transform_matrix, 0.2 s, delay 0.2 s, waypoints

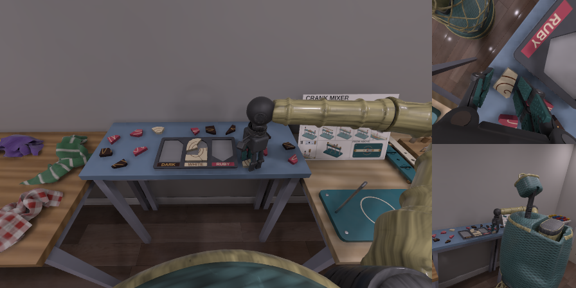R 540 -285 29, 0 0 -100, 99 12 0, 51. Head -16 44. Camera 129 -24 566, 69 -20 -69, -28 -96 0
matrix: -0.121 0.993 -0.001 0.540 0.993 0.121 -0.001 -0.285 -0.001 -0.001 -1.000 0.029; gripper: 0.051
head: -0.281 0.763

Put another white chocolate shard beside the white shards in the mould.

matrix: -0.134 0.991 0.003 0.540 0.991 0.134 -0.001 -0.285 -0.001 0.003 -1.000 0.029; gripper: 0.046
